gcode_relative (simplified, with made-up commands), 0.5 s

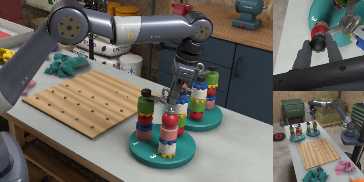R 592 -159 234, -19 11 -98, 50 87 0, 29. Base. Camera 49 -909 719, 43 78 -45, 88 -47 4

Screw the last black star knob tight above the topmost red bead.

G91 G1 X-1.4 Y-0.9 Z-11.5 A-0.1 B-0.4 C0.5 S0.0
